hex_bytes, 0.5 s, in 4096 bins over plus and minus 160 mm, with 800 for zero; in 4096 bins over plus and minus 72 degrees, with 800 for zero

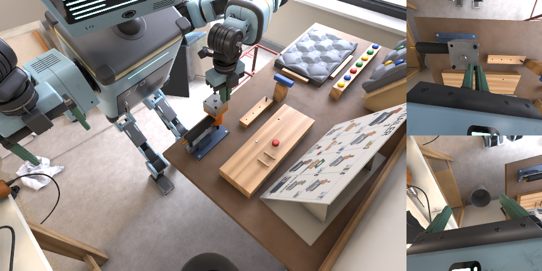R -342 405 288, 0 100 0, 70 0 72, 110. L 24 577 555, -1 100 0, 83 1 56, 7. Base. Camera 768, -7 82 57, 100 8 0

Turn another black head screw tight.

8008008008008008000007F77FD8017F97F9E71FFF800800800
